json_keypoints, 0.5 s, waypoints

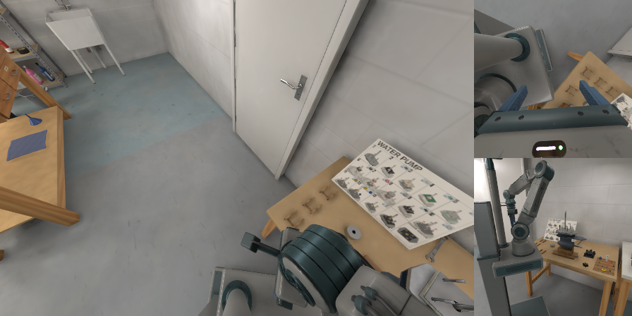R 20 245 358, 2 3 -100, 17 99 3, 107. Base. Head 97 55. Camera -85 222 815, -7 57 -82, 99 12 0
{"arm": {"points": [17.7, 242.2, 478.4, 9.7, 183.0, 356.6, 31.1, 307.6, 360.3]}, "base": [0.0, 0.0, 0.000], "head": [1.687, 0.958]}

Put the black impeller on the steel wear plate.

{"arm": {"points": [17.8, 241.8, 431.5, 9.8, 182.6, 309.7, 31.3, 307.2, 313.4]}, "base": [0.1, 0.0, 0.000], "head": [1.685, 0.958]}
